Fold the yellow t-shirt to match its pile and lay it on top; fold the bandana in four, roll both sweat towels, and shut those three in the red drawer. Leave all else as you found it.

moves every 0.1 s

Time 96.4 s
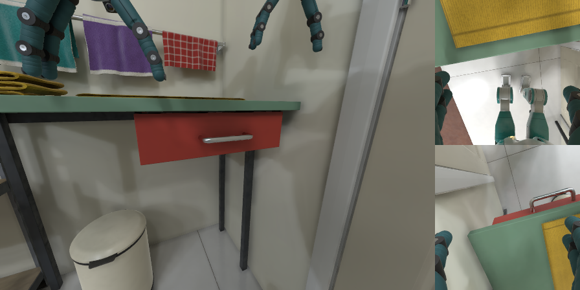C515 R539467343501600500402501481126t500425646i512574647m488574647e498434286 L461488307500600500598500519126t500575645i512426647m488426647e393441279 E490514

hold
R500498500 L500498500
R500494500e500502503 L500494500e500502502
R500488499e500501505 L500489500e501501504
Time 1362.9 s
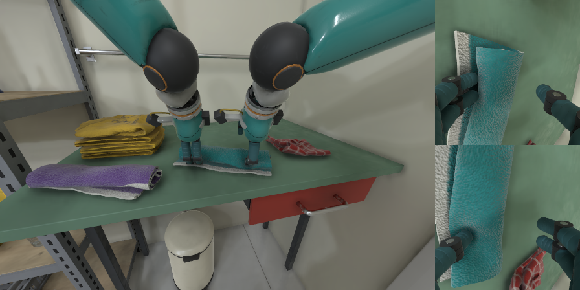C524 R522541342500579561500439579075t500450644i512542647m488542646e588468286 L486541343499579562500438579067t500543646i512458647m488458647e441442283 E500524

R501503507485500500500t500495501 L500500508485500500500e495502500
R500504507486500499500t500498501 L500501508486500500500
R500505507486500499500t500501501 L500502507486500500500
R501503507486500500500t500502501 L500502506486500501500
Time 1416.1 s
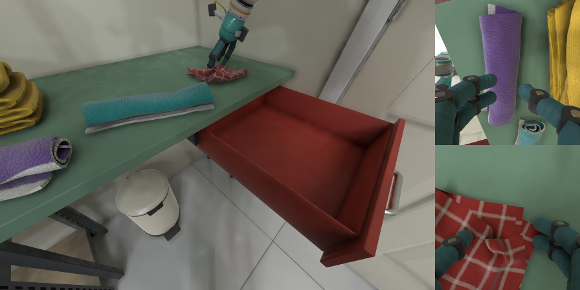C545 R502541391463588529547491588069t500451645i512537647m488537647e558467311 L411512268495600508453491588025t500522645i512480646m488480647e380431202 E482545

Rt500515500i500491499m500491499
Rt500512499i500492499m500492499
Ri500494500m500494500
Rt500504500i500496500m500495500
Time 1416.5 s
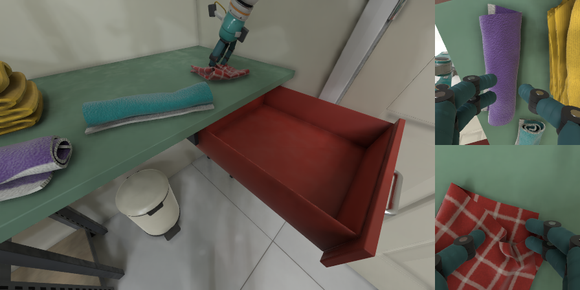C545 R502542391463588530547490588045t500466644i512528646m488528646e558467311 L411512268495600508453491588025t500522645i512480646m488480647e380431202 E482545

Ri500497500
hold
hold
Ri500499501
Rt500500501m500500501
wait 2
Rm500499500
Ri500499500
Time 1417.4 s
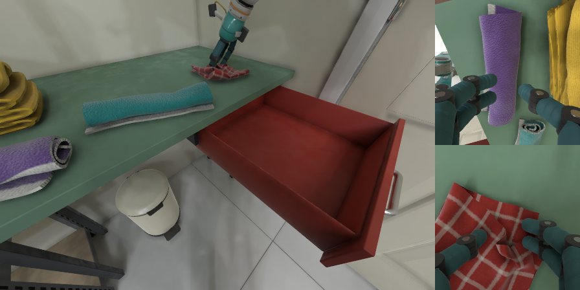C545 R502541391463588530547490588041t500467646i512524647m488525647e558467311 L411512268495600508453491588025t500522645i512480646m488480647e380431202 E482545

R501495500500499499500t500504499i500497499m500496499
R501486499500497498500t500508498i500494498m500493498
R502481497498493496500t500510498i500493498m500492498
R502483493496488494500t500509498i500493498m500493498
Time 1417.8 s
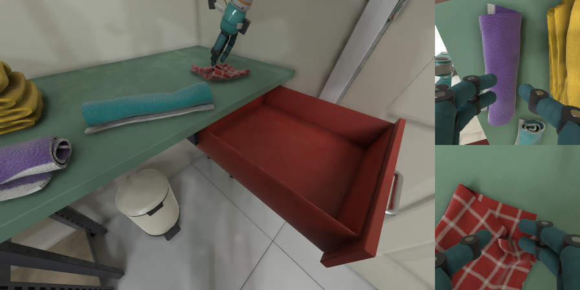C546 R503536390464590527542490590028t500474644i512519645m488519645e558464311 L411512268495600508453491588025t500522645i512480646m488480647e380431202 E482545

R503488489496486492500t500500502i500505502m500505502
R505490487496485492500t500498502m500507502
R507493487496485492500
R507497488497484492500
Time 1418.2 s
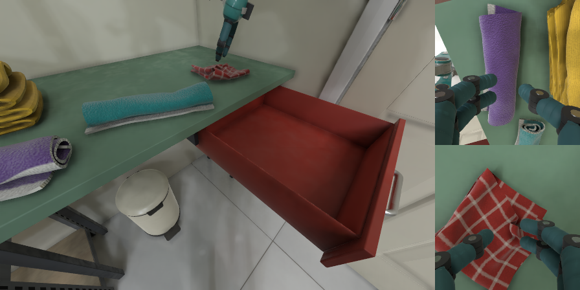C546 R505532385471595514520492598031t500475645i512523647m488523646e555463311 L411512268495600508453491588025t500522645i512480646m488480647e380431202 E482545

R506499489498483493500
R507500489499484494500e500494500
R508500488500484495500e506491500
R509500487500483495500e509491500
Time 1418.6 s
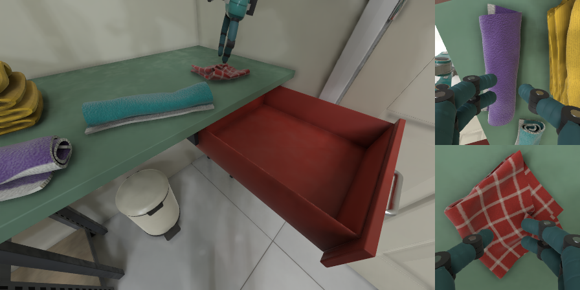C546 R509532379477597506494492600032t500475645i512524647m488523646e556461311 L411512268495600508453491588025t500522645i512480646m488480647e380431202 E482545

R508500487500483495500
R508501488500483494500
R507500490500483494500
R507500491500483494500
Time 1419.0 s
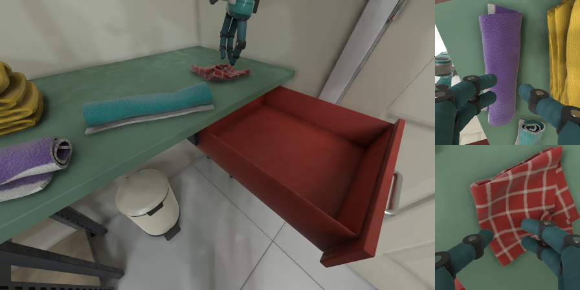C546 R512532374485599502468493594032t500475645i512524647m488524646e559458311 L411512268495600508453491588025t500522645i512480646m488480647e380431202 E482545

R506502491501483494500
R506505490502484494500
R505509491503484494500
R505512493504484494500
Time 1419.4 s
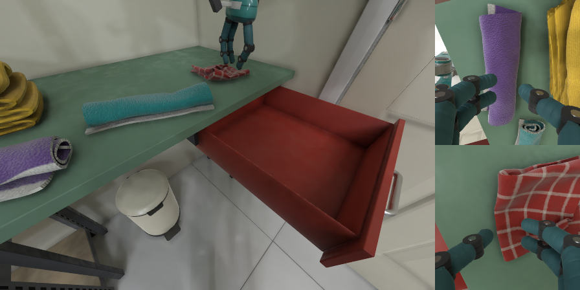C546 R515534370493600502445495583032t500475645i512524647m488524646e561456311 L411512268495600508453491588025t500522645i512480646m488480647e380431202 E482545

R503510496503488496500
R501505498
hold
hold
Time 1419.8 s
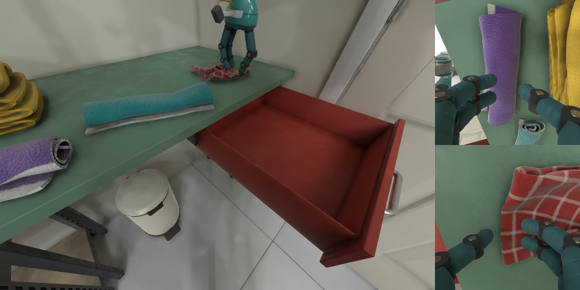C546 R516537369497600504436495577032t500475645i512524647m488524646e562456311 L411512268495600508453491588025t500522645i512480646m488480647e380431202 E482545

R500504499
R501507499499500500500
R501509499e496503500
R500509499e496502500
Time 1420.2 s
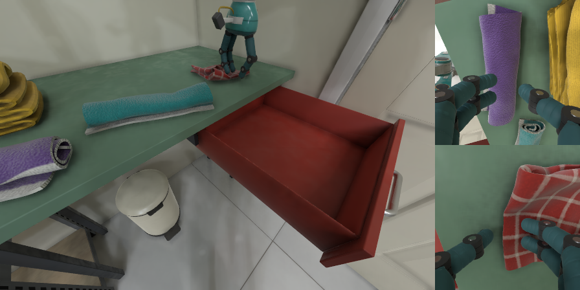C546 R516540369497600503436495577032t500475645i512524647m488524646e561457311 L411512268495600508453491588025t500522645i512480646m488480647e380431202 E482545

R500508500e498504501
R501509500
R500505500
R500502500
